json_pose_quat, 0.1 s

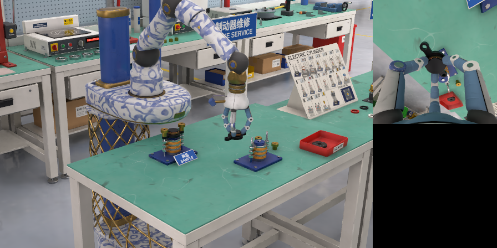R 575 -8 147, 1 0 -100, -49 87 0, 35, tips 0 -24 146, 23 13 146, -24 13 146. Base. Camera 1769 -1375 848, -68 64 -35, 68 73 1
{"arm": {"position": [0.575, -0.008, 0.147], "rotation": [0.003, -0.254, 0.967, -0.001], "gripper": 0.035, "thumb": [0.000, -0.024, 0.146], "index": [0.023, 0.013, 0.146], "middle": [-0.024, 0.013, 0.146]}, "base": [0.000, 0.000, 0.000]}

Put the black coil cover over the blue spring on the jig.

{"arm": {"position": [0.590, 0.045, 0.153], "rotation": [0.003, -0.258, 0.966, -0.001], "gripper": 0.020, "thumb": [0.000, -0.006, 0.137], "index": [-0.002, 0.001, 0.133], "middle": [0.002, -0.001, 0.132]}}
